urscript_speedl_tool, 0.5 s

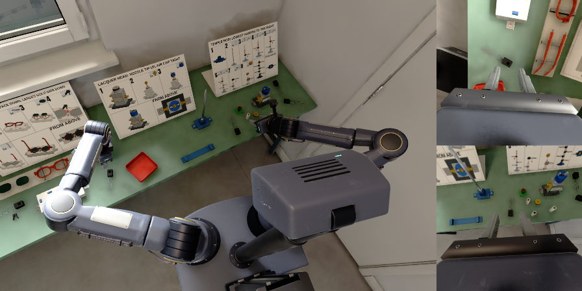R 282 982 626, -32 74 59, 88 0 48, 42. L -365 1100 447, -14 98 -13, -56 2 83, 37. Base. Camera 1949, 10 89 45, 99 -11 0

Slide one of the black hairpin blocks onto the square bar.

speedl(in_tool([0.000, -0.001, 0.000, 0.00, 0.00, 0.00]), a=5) # right
rq_move(158) # right
speedl(in_tool([0.245, -0.005, 0.043, 0.00, 0.48, -0.04]), a=5) # left
rq_move(157) # left
set_base([0.000, 0.000, 0.000])
